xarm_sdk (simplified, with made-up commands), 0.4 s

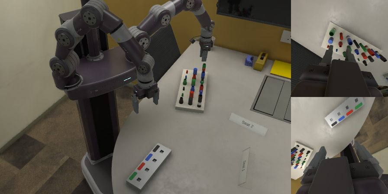R 345 57 314, 0 0 -100, 0 -100 0, 94. L 48 676 186, 0 -1 -100, 88 -48 0, 42. Base. Camera 1148 -443 1184, -64 40 -65, 54 84 -1
right.set_servo_cartesian([344.9, 57.3, 313.5, 180.0, 0.0, 0.0])
right.set_gripper_position(850)
left.set_servo_cartesian([47.9, 676.4, 186.2, 179.8, 0.2, 61.4])
left.set_gripper_position(377)
base.move(0.0, 0.0, 0.0)

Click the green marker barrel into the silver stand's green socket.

right.set_servo_cartesian([345.0, 57.2, 313.4, 179.9, 0.0, 0.0])
left.set_servo_cartesian([26.5, 716.5, 138.7, 180.2, -0.3, 76.8])
base.move(0.0, 0.1, 0.0)
